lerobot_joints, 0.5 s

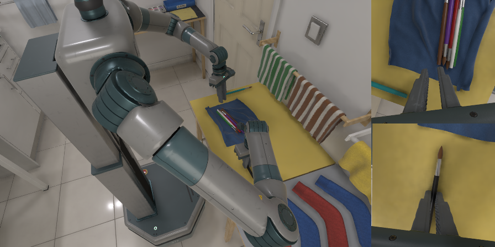R joints 43 44 -80 111 50 -81 -22, 455 -216 772, 0 0 -100, 100 0 0, 10. L joints 52 43 -82 111 57 -73 7, 503 169 824, 6 -16 -99, -88 -48 2, 19. Torso joints 827. Base. Camera 132 -585 1641, 12 63 -77, 95 -30 -9
{"right_j1.pos": 43.4, "right_j2.pos": 43.5, "right_j3.pos": -79.8, "right_j4.pos": 111.2, "right_j5.pos": 50.4, "right_j6.pos": -81.0, "right_j7.pos": -22.1, "right_grip.pos": 7, "left_j1.pos": 51.6, "left_j2.pos": 43.0, "left_j3.pos": -81.7, "left_j4.pos": 111.4, "left_j5.pos": 57.5, "left_j6.pos": -73.4, "left_j7.pos": 6.8, "left_grip.pos": 15, "t1.pos": 827.0, "forward.pos": 0.0, "left.pos": 0.0, "turn_left.pos": 0.0}

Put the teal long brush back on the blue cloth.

{"right_j1.pos": 43.5, "right_j2.pos": 43.5, "right_j3.pos": -79.8, "right_j4.pos": 111.3, "right_j5.pos": 50.5, "right_j6.pos": -81.1, "right_j7.pos": -22.1, "right_grip.pos": 5, "left_j1.pos": 51.3, "left_j2.pos": 43.1, "left_j3.pos": -77.5, "left_j4.pos": 107.4, "left_j5.pos": 58.5, "left_j6.pos": -77.7, "left_j7.pos": 23.2, "left_grip.pos": 15, "t1.pos": 827.0, "forward.pos": 0.0, "left.pos": 0.0, "turn_left.pos": 0.0}
